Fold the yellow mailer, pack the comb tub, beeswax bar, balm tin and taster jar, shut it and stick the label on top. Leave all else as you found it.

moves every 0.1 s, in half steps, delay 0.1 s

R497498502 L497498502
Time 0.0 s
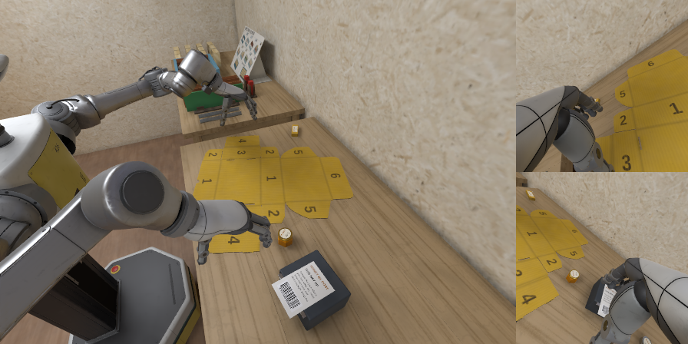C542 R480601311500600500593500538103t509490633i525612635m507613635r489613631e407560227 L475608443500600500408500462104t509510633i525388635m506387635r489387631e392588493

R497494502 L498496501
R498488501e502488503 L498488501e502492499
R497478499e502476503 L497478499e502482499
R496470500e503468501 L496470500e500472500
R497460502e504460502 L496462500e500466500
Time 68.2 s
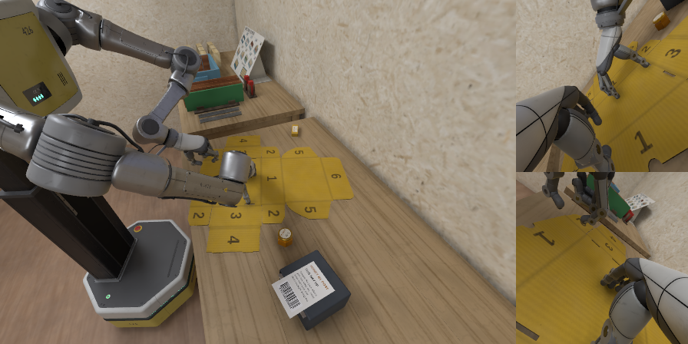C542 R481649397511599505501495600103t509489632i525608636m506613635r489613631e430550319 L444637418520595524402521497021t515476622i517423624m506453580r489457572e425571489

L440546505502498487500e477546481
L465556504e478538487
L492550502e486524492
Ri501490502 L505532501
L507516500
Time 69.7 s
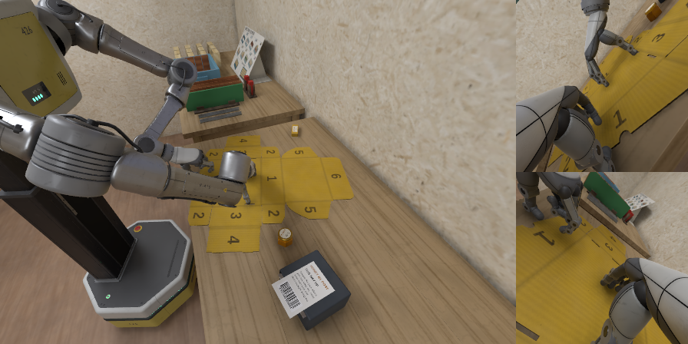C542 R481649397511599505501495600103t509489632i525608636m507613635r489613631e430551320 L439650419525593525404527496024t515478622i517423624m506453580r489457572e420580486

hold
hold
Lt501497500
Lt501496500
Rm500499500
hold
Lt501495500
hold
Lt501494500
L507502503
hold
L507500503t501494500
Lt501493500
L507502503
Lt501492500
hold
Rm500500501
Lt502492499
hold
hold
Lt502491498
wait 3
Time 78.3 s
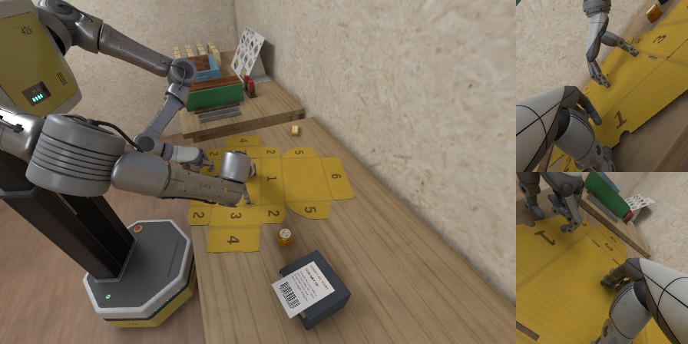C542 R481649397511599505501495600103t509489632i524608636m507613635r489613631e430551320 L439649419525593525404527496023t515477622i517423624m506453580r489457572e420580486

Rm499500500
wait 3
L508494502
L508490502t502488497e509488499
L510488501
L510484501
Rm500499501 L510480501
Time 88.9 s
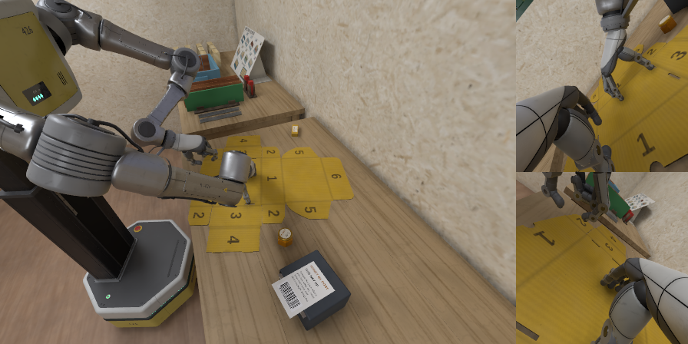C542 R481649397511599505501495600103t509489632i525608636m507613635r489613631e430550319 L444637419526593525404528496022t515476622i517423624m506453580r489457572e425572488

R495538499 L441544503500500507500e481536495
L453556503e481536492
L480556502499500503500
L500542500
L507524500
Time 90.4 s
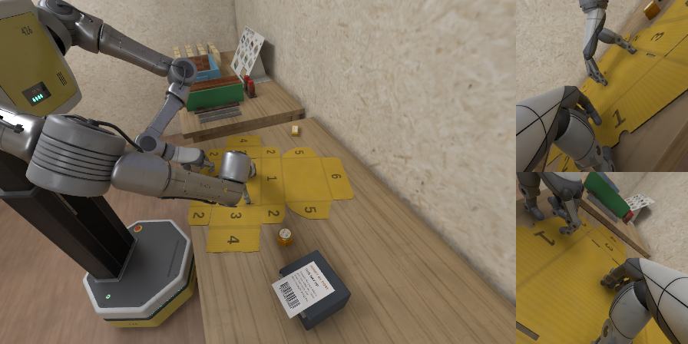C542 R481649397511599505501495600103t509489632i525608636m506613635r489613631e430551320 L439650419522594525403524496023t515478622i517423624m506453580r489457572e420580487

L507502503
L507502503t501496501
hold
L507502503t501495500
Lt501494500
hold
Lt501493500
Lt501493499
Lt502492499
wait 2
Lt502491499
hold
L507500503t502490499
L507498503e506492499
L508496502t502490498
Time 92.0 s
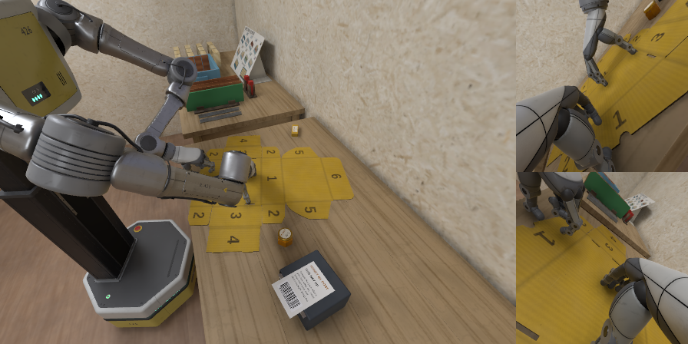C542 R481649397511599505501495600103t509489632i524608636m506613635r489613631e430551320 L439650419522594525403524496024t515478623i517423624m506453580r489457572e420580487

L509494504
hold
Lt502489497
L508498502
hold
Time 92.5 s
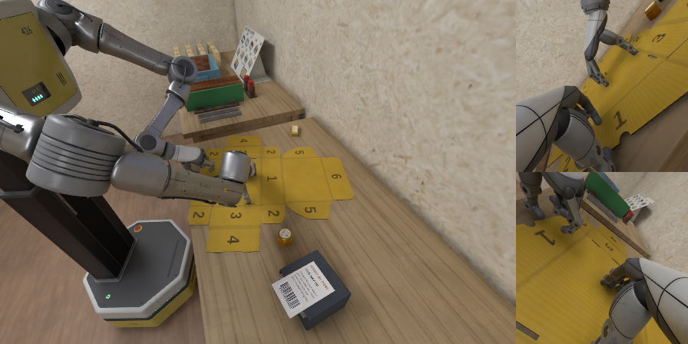C542 R481649397511599505501495600103t509489632i524608636m506613635r489613631e430551320 L439649419522594525403524496024t515478623i517423624m506453580r489457572e421579487

Lt502488497
hold
hold
Lt502488497
hold
Lt503487497
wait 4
Lt503486496
hold
L508498502
Rm500500501 L510494501
L512492500
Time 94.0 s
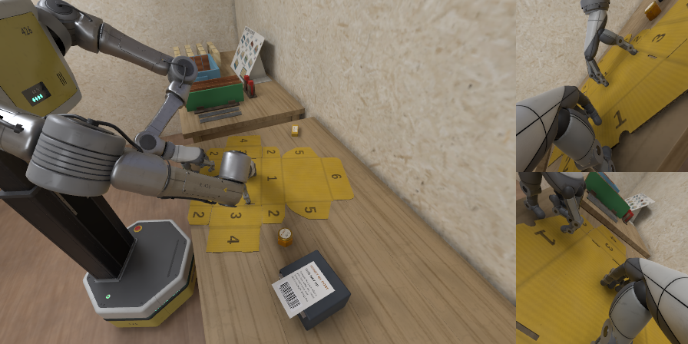C542 R481649397511599505501495600103t509489632i524608636m506613635r489613631e430551320 L439649419522594525403524496023t515477622i517423624m506453580r489457572e421579487

L512492500t503486497
L512492500
Ri502490502m501500500
hold
hold
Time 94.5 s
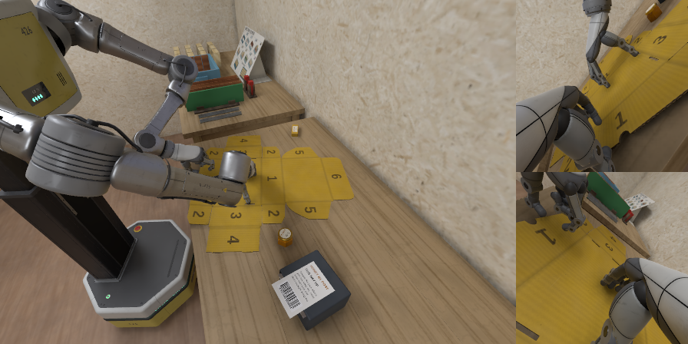C542 R481649397511599505501495600103t509489632i525608636m507613635r489613631e430551320 L439648419522594525403524496023t515477622i517423624m506453580r489457572e422578487

Lt503485496
hold
hold
Ri501490502 Lt503484496
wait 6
Lt503483496
Rm500500501 L510496501
L513494502
L513490502
L512488500
hold
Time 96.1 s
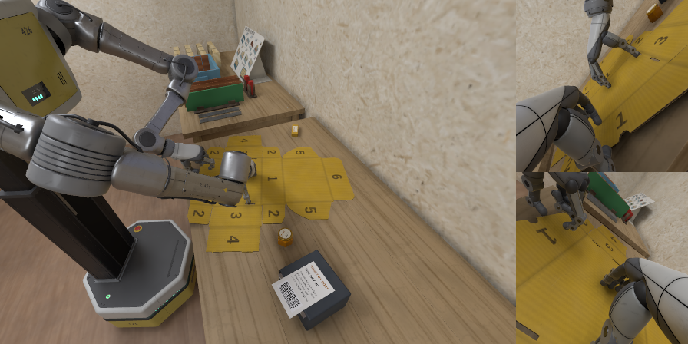C542 R481649397511599505501495600103t509489632i524608636m506613635r489613631e430551320 L439647419522594525403524496022t515476622i517423624m506453580r489457572e422577487

hold
Rm501500500 L511496498
hold
Ri502490502
hold
Lt503485496
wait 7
Rm502500500
hold
L511496498
Ri503490502 L512492500t503486495
L512488500
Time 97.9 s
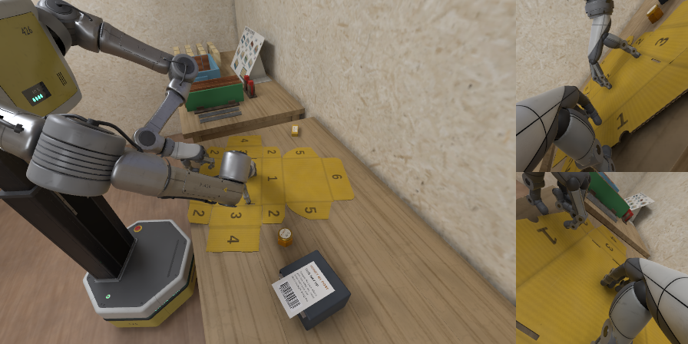C542 R481649397511599505501495600103t509489632i524608636m507613635r489613631e430551320 L439646419522594525403524496022t515476622i517423624m506453580r489457572e422577487

Rm500499500 L513488499
Rm500499501 L513490499
L512492500t503486496
Rm499498501 Lt503486497
hold
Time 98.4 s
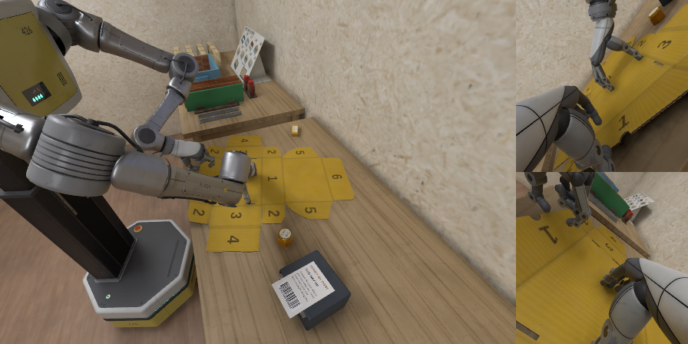C542 R481649397511599505502495600103t509489632i524608636m507613635r489613631e430551320 L440644419522594525403524496022t515476622i517423624m506453580r489457572e422576488

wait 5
Rm498498500
Lt503486497
hold
Lt503487498
hold
Rm500499501
hold
L510498501
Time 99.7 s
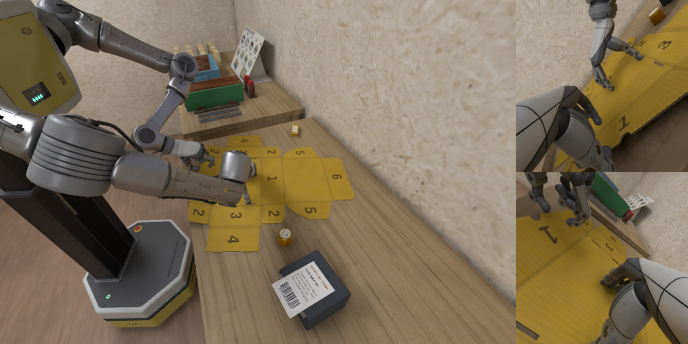C542 R481649397511599505502495600103t509489632i524608636m506612635r489613631e430551320 L440644419522594525403524496022t515476622i517423624m506453580r489457572e422576488

Rm501499500 L512494500
L514490501
L514488501
L514488501
Lt503486496e508488498
hold
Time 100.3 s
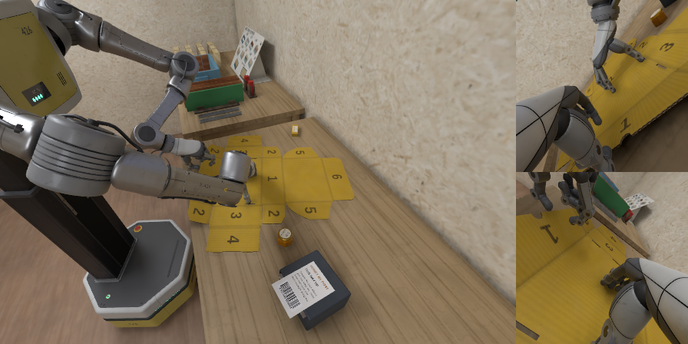C542 R481649397511599505502495600103t509489632i524608636m506612635r489613631e430551320 L441642419522594525403523496022t515477623i517423624m506453580r489457572e423575488

Rm501500501
hold
Ri503490502
hold
Rm501500500
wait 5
Rm502500500 Lt503487497
hold
Rm501500501
L512498500
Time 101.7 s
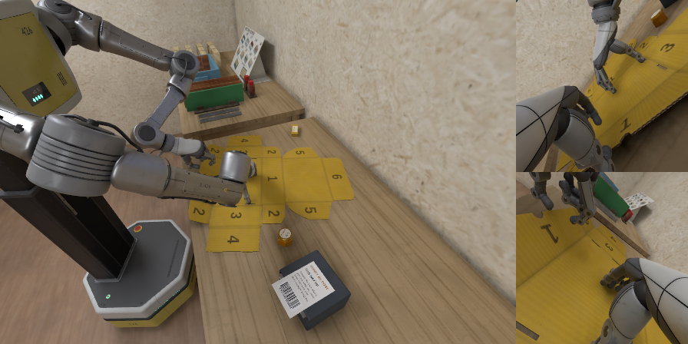C542 R481649397511599505502495600103t509489632i525608636m507613635r489613631e430551320 L441642419522594525403524496022t515476622i517423624m506453580r489457572e424574488

Rm500500501 L514496501
L516492500
L517490501
L517490501
L514494501
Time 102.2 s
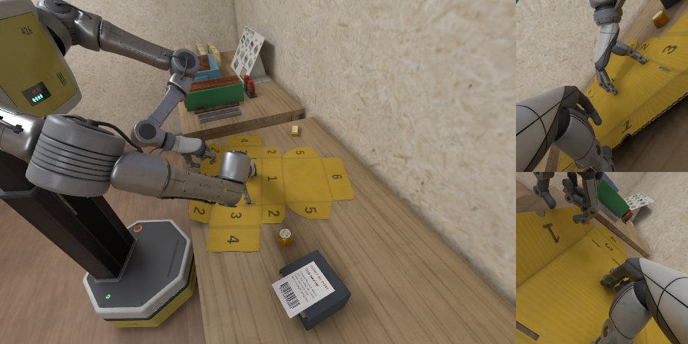C542 R481649397512599505502495600103t509489632i525608636m507613635r489613631e430551320 L442640419522594525403523496023t515477622i517423624m506453580r489457572e424573488

hold
hold
Rm499501500
hold
hold
Lt503487498
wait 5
Rm498501500
hold
hold
L514498501
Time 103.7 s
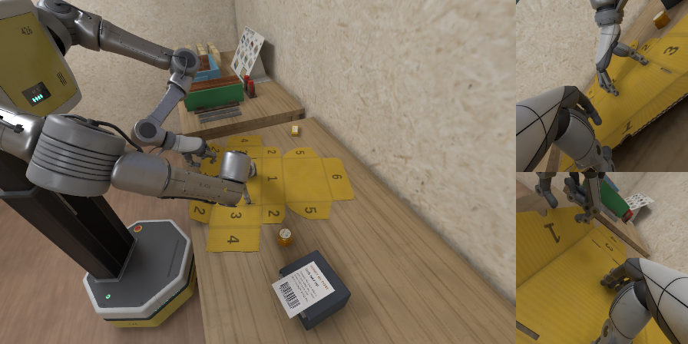C542 R481649397511599505502495600103t509489632i525608636m505613635r489613631e430551320 L442639419522594525403523496023t515477622i517423624m506453580r489457572e424573488

Rm501499500 L517494501
L517492501
L517494501
L516496500
Rm501499500
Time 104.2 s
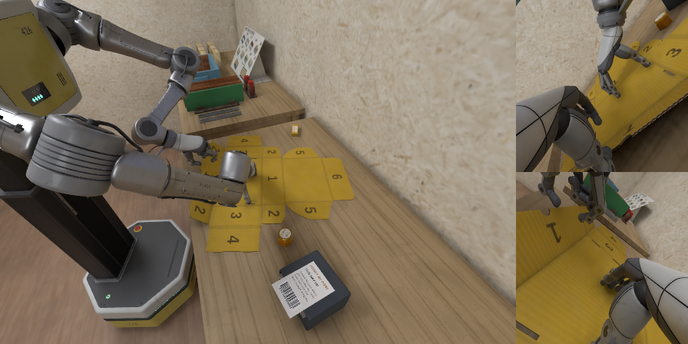C542 R481649397511599505502495600103t509489632i525608636m506613635r489613631e430551320 L444637419522594525403523496023t515477622i517423624m506453580r489457572e425571489

hold
L510504501
hold
hold
hold
hold
hold
hold
Rm500500501
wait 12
Ri502490502
hold
L503506501499500498500
R492540498 L481510500497504502500
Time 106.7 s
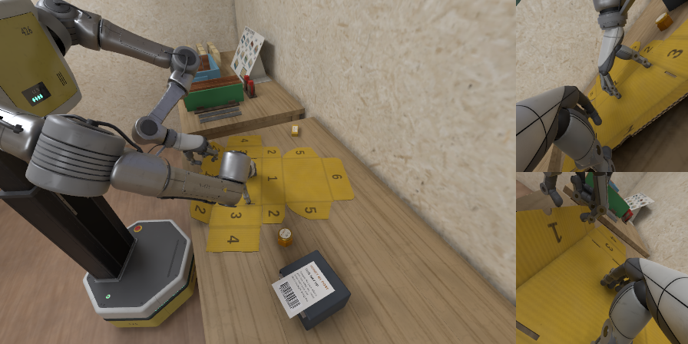C542 R481649397512599505502495600103t509489632i524608636m507613635r489613631e430551320 L444637419522594525403523496023t515477622i517423624m506453580r489457572e425571489

R492542498 L464518498492510502500t502488498e491510512
L467524499483516499500t500503501e488508526
L477528500474518492500t498510502e484506540
L483532503472520491500t498510501
L492534502474520492500
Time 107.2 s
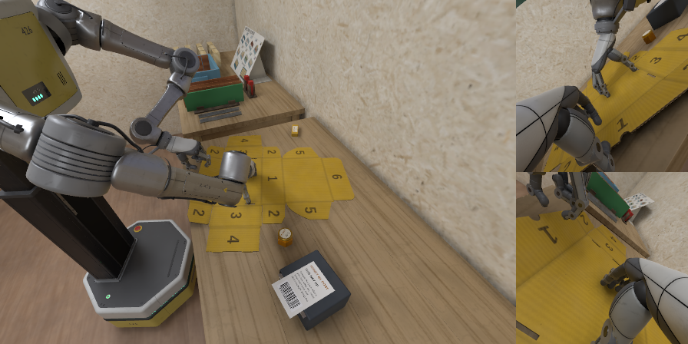C542 R481649397512599505502495600103t509489632i525608636m507613635r489613631e430551320 L437643418526596508404526505018t516472622i517423624m506453580r489457572e422573494

L517534501484512493500
L536530502
L533510501
Rm499500500 L523488503e511480503
L519474505499500503500e516470507
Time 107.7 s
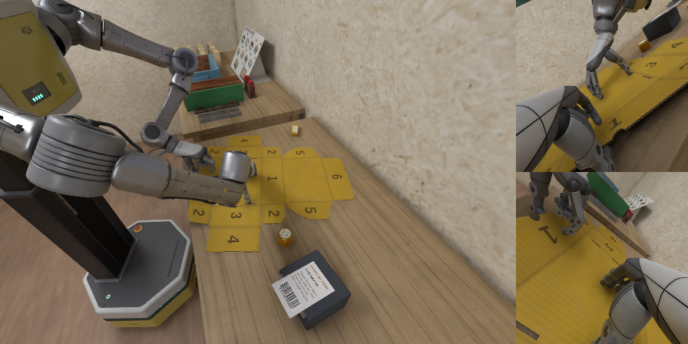C542 R481649397511599505502495600103t509489632i525608636m507613635r489613631e430551320 L442648418530595497405530510022t515476622i517423624m506453580r489457572e420574500

L521466508501500509500
L529464513502500515500t500499500
L537464515501500518500
Rm501500500 L545468517501500518500e517438520
Rm501500500 L554472516502500515500t501496500
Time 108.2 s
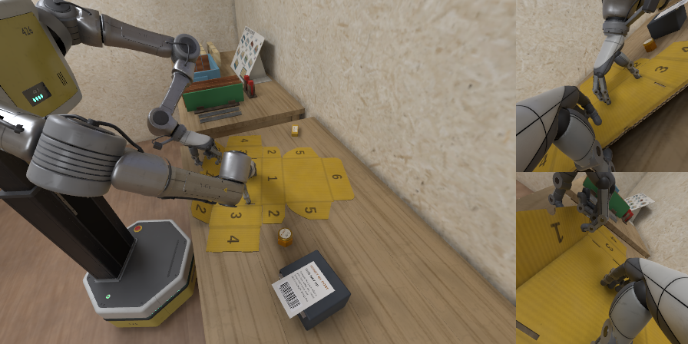C542 R481649397511599505501495600103t509489632i524608636m506613635r489613631e430551320 L448640420520598498402520510025t515479623i517423624m506453580r489457572e423564504

L561478517502500511500
Ri503490502 L568486515t501494499
L570498512e507476500
L568510508t501493499e508486493
L556516504e505498492
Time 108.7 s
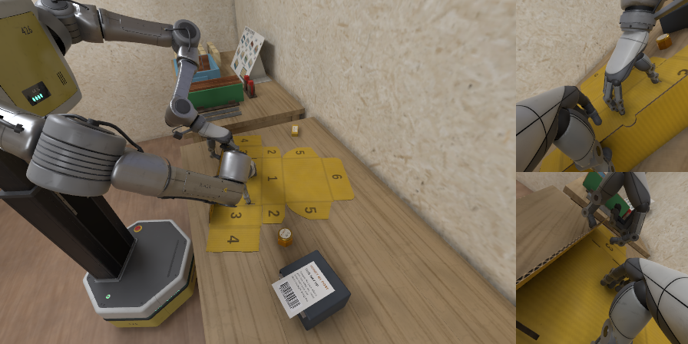C542 R481649397511599505502495600103t509489632i524608636m507613635r489613631e430551320 L464636423514599499401514510024t515479623i517423624m506453580r489457572e426553507

L543522502t501493499e502506492
Rm500500501 L532526502
L522528501t501494499
L517528501
L514530501
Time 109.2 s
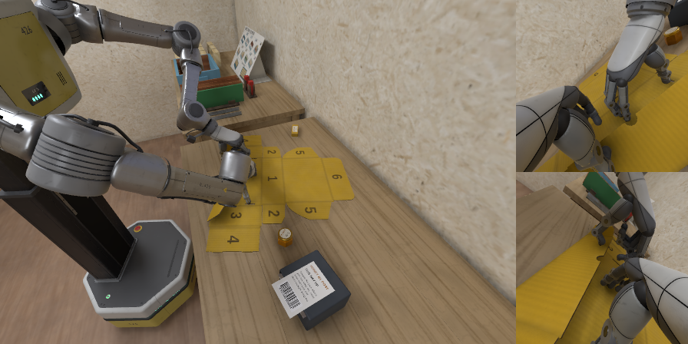C542 R481649397512599505502495600103t509489632i524608636m507613635r489613631e430551320 L472641423513599499401513510023t515477621i517423624m506453580r489457572e427554505

Lt501493501
Ri503490502 Lt501492502
L508520502
Lt501492503
hold
Rm499500500 Lt501492503
Lt501493504
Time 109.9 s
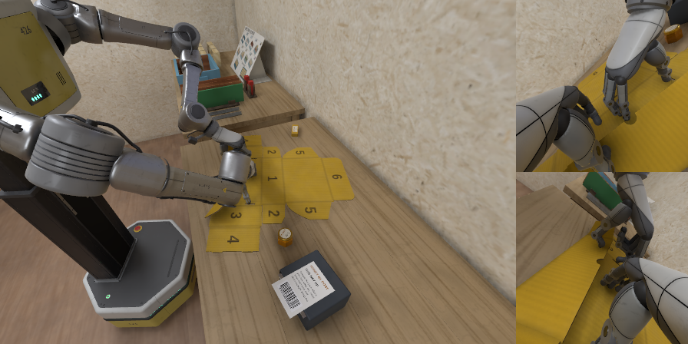C542 R481649397512599505502495600103t509489632i524608636m507613635r489613631e430551320 L472642423513599499401513510022t515477620i517423624m506453580r489457572e427555504

hold
hold
Lt501493503
hold
hold
hold
Rm501500500
Ri504490502m501500500
hold
Lt501492502
hold
hold
hold
hold
Rm500500501
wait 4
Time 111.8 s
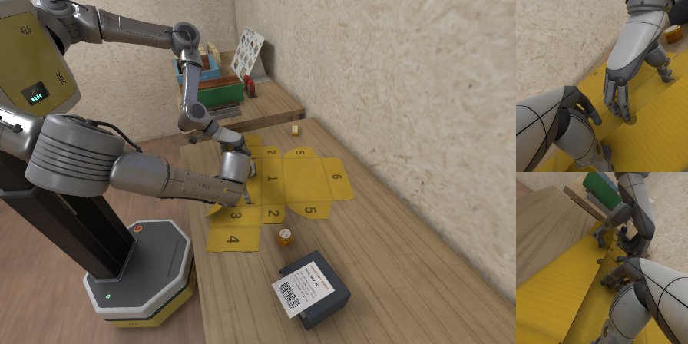C542 R481649397512599505502495600103t509489632i524608636m507613635r489613631e430551320 L472642423513599499401513510022t515476622i517423624m506453580r489457572e427555504

hold
Lt501492501
Rm499500500
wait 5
Rm500499500
L508516502
Ri504489502 L503498501t501493501
L498478501e502484508
L490462503t501494500e503474512
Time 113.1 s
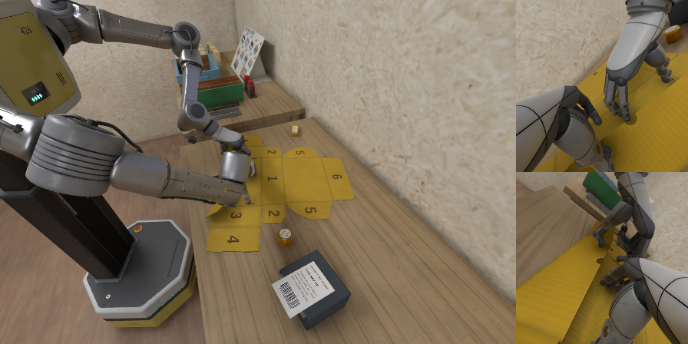C542 R481649397511599505502495600103t509489632i525608636m506613635r489613631e430551320 L472641423513599499401513510021t515476623i517423624m506453580r489457572e427554504

L481456507e501468518
L474454511t500499500e497472523
L480458517500504500500t500501500e495468526
L500468528502518499500t500504500e491460536
L520478537506530499500t499505499
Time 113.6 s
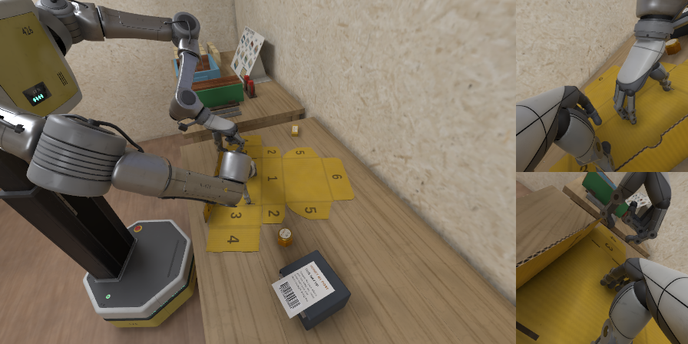C542 R481649397511599505502495600103t509489632i525608636m506613635r489613631e430551320 L467629426514599498402514511016t516471623i517423624m506453580r489457572e427546510

L526486540506536499500
L530486538506536499500
L530492538506536499500t500501500
Ri503490502m500500501 L533498536504536500500t500501500
L537504534502536496500e483486526
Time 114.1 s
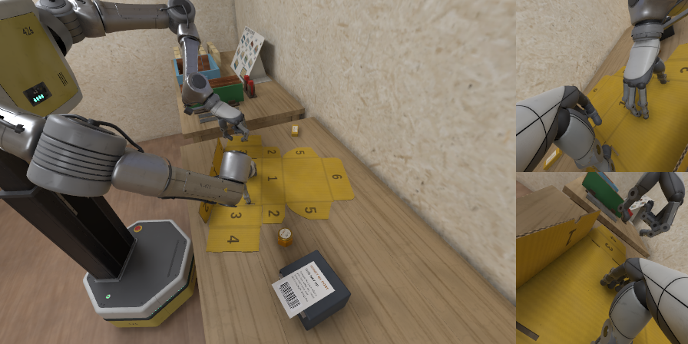C542 R481649397511599505502495600103t509489632i525608636m506613635r489613631e430551319 L474624436516599500410514542021t515476622i517423624m506453580r489457572e422535521

L539512535501536495500e486496520
L541520534503536493500e485514518
L542524531503534493500e488528512
L545526532501534495500
L540524527501530495500
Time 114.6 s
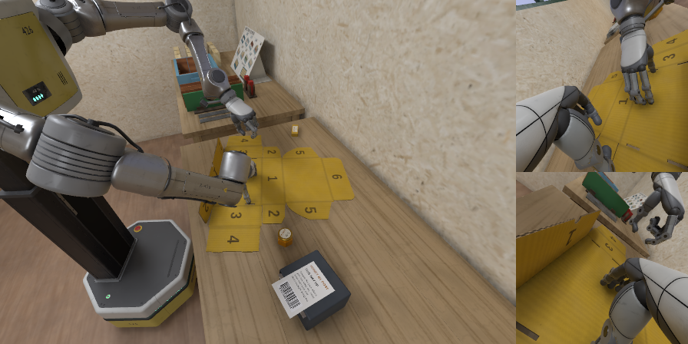C542 R481649397511599505502495600103t509489632i525608636m506613635r489613631e430551319 L484627445520598497430516570022t515476622i517423624m506453580r489457572e418535527

Ri502490502 L523516514501518497500
hold
Rm500501500
hold
hold
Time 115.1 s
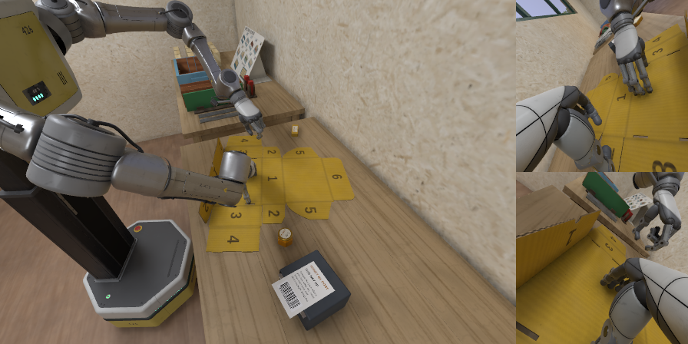C542 R481649397511599505502495600103t509489632i525608636m506613635r489613631e429551319 L489630448522597495442517580022t515476622i517423624m506453580r489457572e417540527

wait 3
Rm501501500
L502502499
hold
L504504500500502500500
L521512511501514497500
Ri502490502 L537522522503528493500
L544530530503534493500
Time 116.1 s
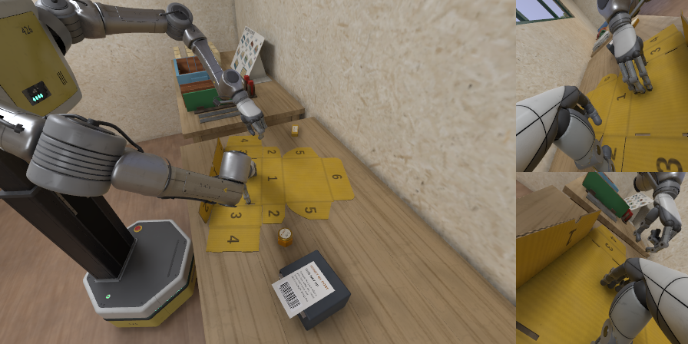C542 R481649397511599505502495600103t509489632i525608636m507613635r489613631e430551320 L492632450523597494448518584022t515476622i517423624m506453580r489457572e417542527

L544532530503534493500
L538540524503532493500
L530550519502528496500
L522558513502516499500
Ri501490502 L511560507
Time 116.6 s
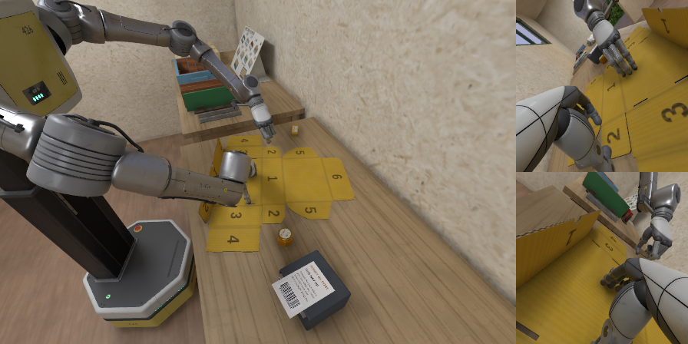C542 R481649397511599505502495600103t509489632i525608636m507613635r489613631e430551319 L502642456525596489476518595022t515476622i517423624m506453580r489457572e418555520

Rm500499500 L504540502
hold
hold
hold
L502502499
hold
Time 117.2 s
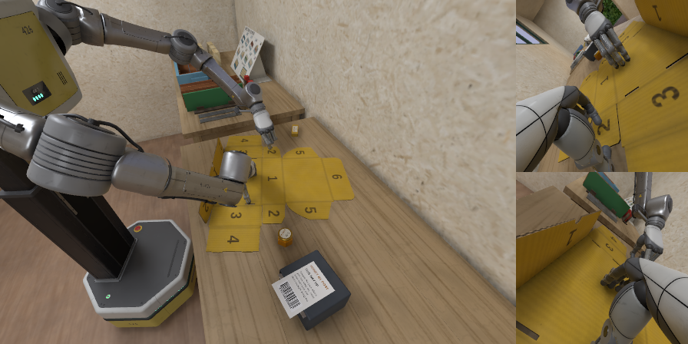C542 R481649397511599505501495600103t509489632i524608636m506613635r489613631e430551320 L502649457525596489476517595022t515476622i517423624m506453580r489457572e418562515

hold
Ri502490502
hold
hold
hold
hold
Rm500499501
hold
hold
hold
hold
Ri503490502
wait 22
Rm499498500
hold
hold
hold
hold
hold
Rm500499500
hold
hold
hold
Rm500500501
Rm501500501
hold
hold
hold
Rm501501500
hold
Ri502490502
hold
hold
hold
hold
hold
hold
hold
Ri501490502m501502500
hold
hold
hold
R492540498m500501501 L505508497
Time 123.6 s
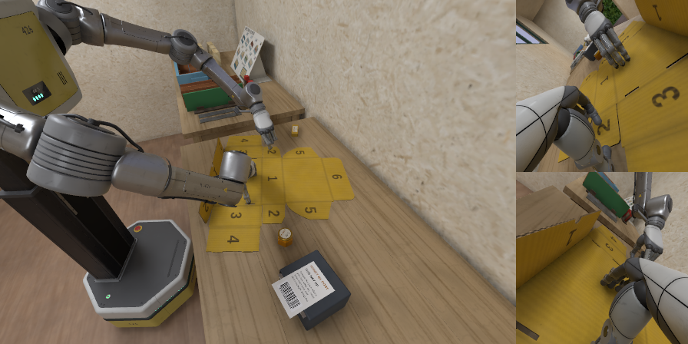C542 R481649397511599505501495600103t509489632i524608636m507613635r489613631e430550320 L502649457525596489476517595022t515476622i517423624m506453580r489457572e418562515

R492538498m500500501 L509514495500502500500
L506514494
R493536497 L503508493
hold
L501504495
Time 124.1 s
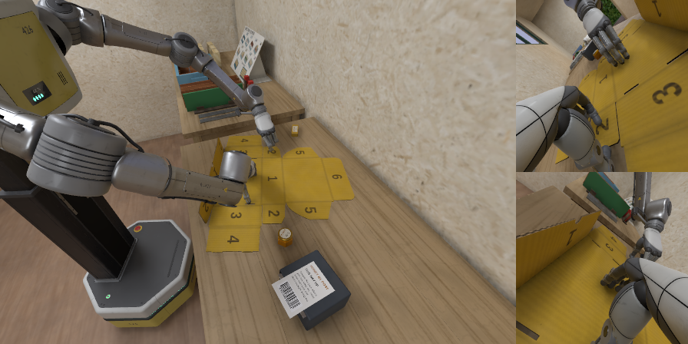C542 R481649397511599505501495600103t509489632i524608636m507613635r489613631e430550319 L504651455525596489477517596022t515477622i517423624m506453580r489457572e419564513

L501504490
Ri502490502 L501504486
Rm500499500 L500504484
L499504482t500498501
Rm499499500 L498504485t501495501
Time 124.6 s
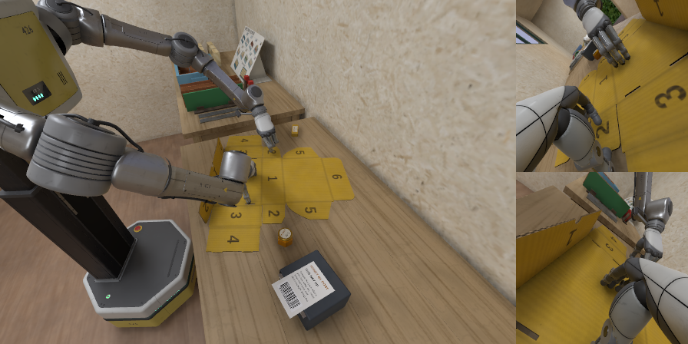C542 R481649397511599505501495600103t509489632i524608636m507613635r489613631e430551319 L504651454526596489476517596026t515480622i517423624m506453580r489457572e419564512

hold
L499506491t502491500
L499504491t502490499
Lt502488499
Lt502487499
Lt503486498
Lt503485498
hold
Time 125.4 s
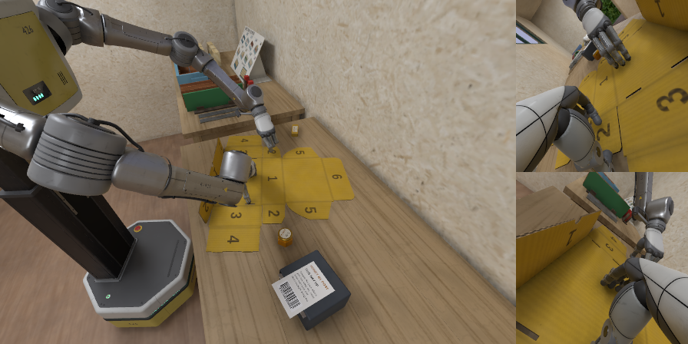C542 R481649397511599505501495600103t509489632i524608636m506613635r489613631e430551320 L504650453526596490476517596027t514481623i517423624m506453580r489457572e420563512

Lt503484497
Lt503483497
Rm500499500 Lt503482497
Lt503482496
Lt504482496
Ri503490502 Lt504481496
hold
Rm501499501 Lt504480496
Rm501500500 Lt504480495
hold
Ri502490502 L500500484t504479495
Lt504479495
L500498484
Rm499500500 L500496484t504479494
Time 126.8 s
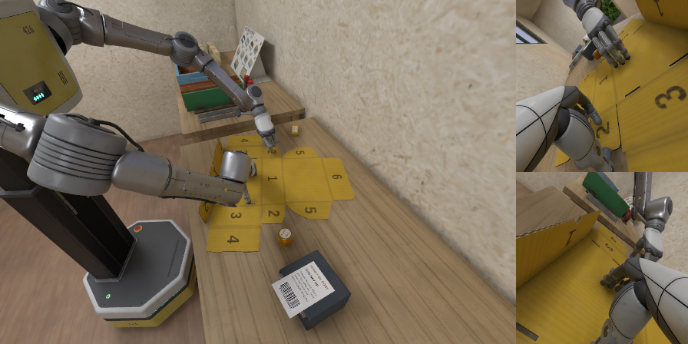C542 R481649397511599505502495600103t509489632i525608636m507612635r489613631e429551319 L504650454526596490476517596024t515478623i517423624m506453580r489457572e420563512

L499494482t504478494
L499494482
L499494482
L500492481t504478493
L500492481t504477493
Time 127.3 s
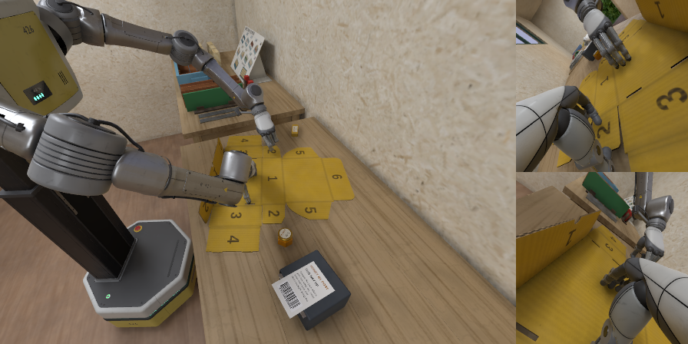C542 R481649397511599505502495600103t509489632i525608636m506612635r489613631e429551319 L504649454526596490476517596024t515478623i517423624m506453580r489457572e420562513

L500492481
L499492479
L498492478
L498492478
L498492478
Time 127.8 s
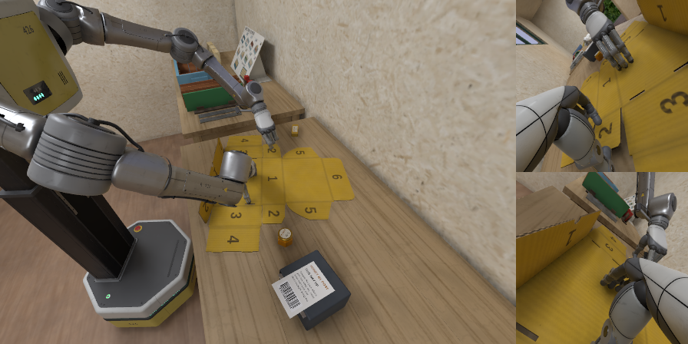C542 R481649397511599505502495600103t509488632i525607636m506612635r489613631e429551319 L504647454526596490476516596023t515477622i517423624m506453580r489457572e420560514

L497488476
L498482473t505477494
L499480471
Ri502490502 L497480467
L497482464
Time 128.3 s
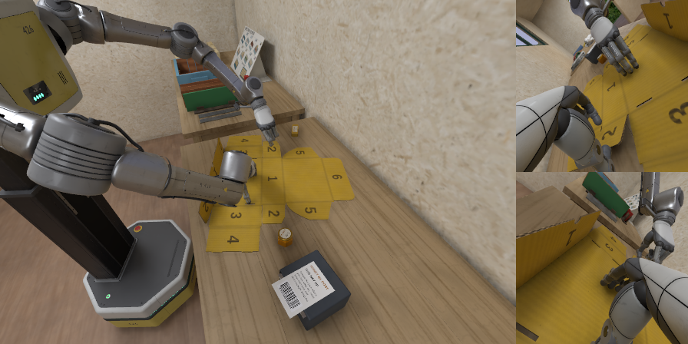C542 R481649397511599505502495600103t509489632i525607636m506612635r489613631e429551319 L504640451526596490476517596017t516472620i517423624m506453580r489457572e421555515

L498488466
Ri502490502 L498498473t503487497
Lt501496500
Lt499504502
Rm501500500 Lt499508503
